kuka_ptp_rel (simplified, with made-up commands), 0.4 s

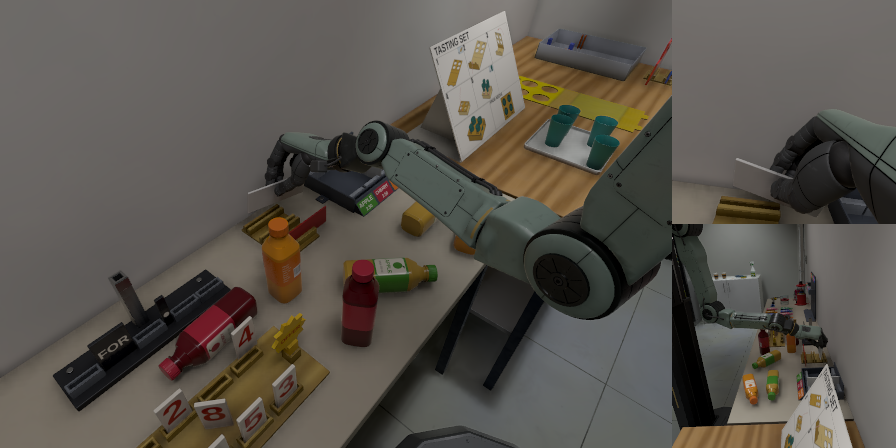R joints 6 3 87 32 -35 -11, 669 46 98, 34 37 -86, 94 -12 32, 0, tips 19 46 149, 31 63 150, 8 64 149, -14 50 70. Torso joints 780. Base. Camera 86 388 606, 56 -48 -68, -64 -77 2

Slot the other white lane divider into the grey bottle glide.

PTP_REL {A1 -1.31, A2 -2.05, A3 5.30, A4 -25.14, A5 -1.05, A6 31.84}
SET_ring({ring_x 0.0, ring_y 0.8, ring_z -1.5})
